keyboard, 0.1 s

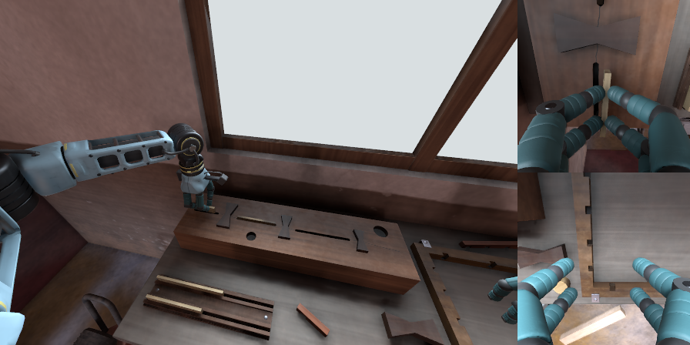R 503 430 121, 0 100 0, 98 0 -20, 60, tips 19 -38 131, 19 38 131, -19 38 131, -19 -38 131. L -173 450 405, 0 100 0, -19 0 -98, 1, tips 19 11 130, 19 -6 130, -19 -8 129, -19 9 130. Base. Head 12 39. Camera 589, 0 63 78, 100 0 0

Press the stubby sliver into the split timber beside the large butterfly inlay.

L> f4 w2 x1
